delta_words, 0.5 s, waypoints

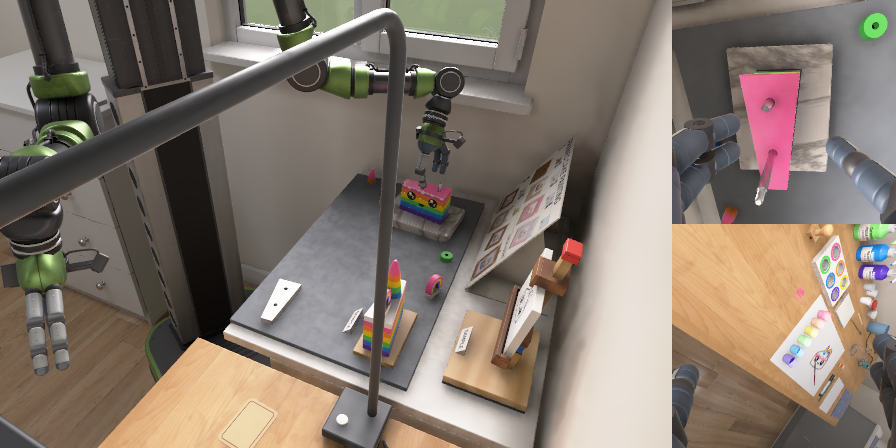R -382 539 435, 20 76 -62, 43 -64 -64, 126, tips 0 -75 146, 12 74 147, -12 74 147. L 251 662 1122, 10 99 4, -61 9 -79, 64, tips 0 41 146, 12 -41 147, -12 -40 146. Base. Camera 835, 0 59 81, 100 0 0

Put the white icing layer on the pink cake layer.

R left 1 down 1 near 1 tipaway 0i500500500m500500500 L left 87 up 6 near 120 cw 39 tipright 8 open 1t500501500i500500500 B500500500
